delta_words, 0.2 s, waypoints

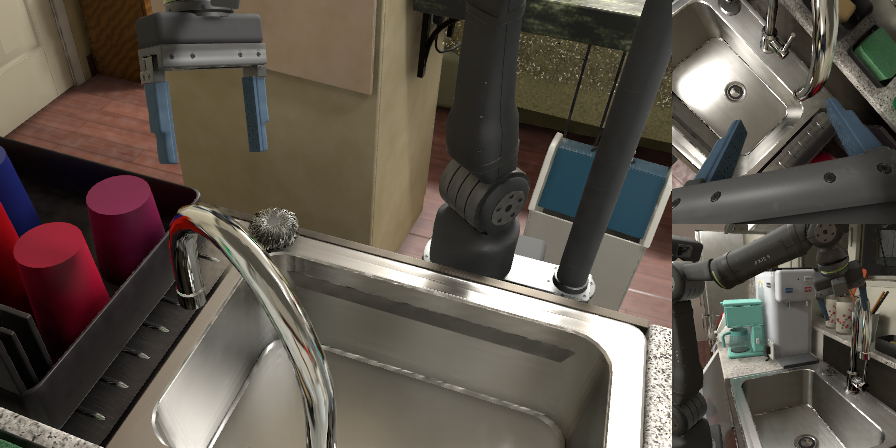R -116 372 529, 9 85 -51, -76 -28 -59, 89. Camera 1723, 0 67 75, 100 0 0

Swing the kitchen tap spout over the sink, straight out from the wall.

R left 27 down 8 near 24 tipnear 5 cw 13 tipright 9 close 9
